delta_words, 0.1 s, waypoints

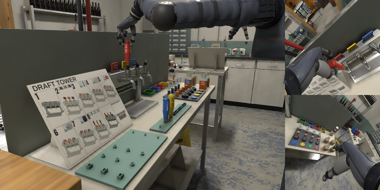R 632 7 1471, 0 100 0, -65 0 76, 96, tips 15 -12 123, 21 106 124, 4 106 125, -13 107 122, -28 104 102. L -76 34 1120, 0 100 -1, 88 0 -48, 25, tips 16 -27 124, 24 -67 125, 6 -67 125, -9 -40 61, -20 -39 55. Base. Camera 1233, 0 26 97, 100 0 0

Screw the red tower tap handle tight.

R right 0 L right 0 cw 27 close 14t500484495i499507498m500509497r500500497l500500498 B500500500
